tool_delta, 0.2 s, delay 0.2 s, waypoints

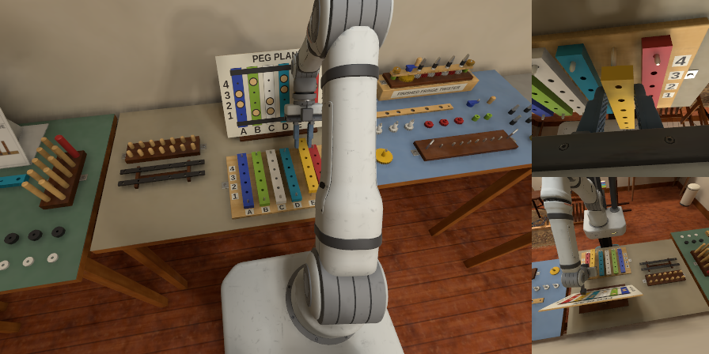R 116 617 535, 2 82 -57, 99 5 11, 29. Base. Camera 675, 0 83 55, 100 0 0

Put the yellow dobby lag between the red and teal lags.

R500493504498500497489 B500500500
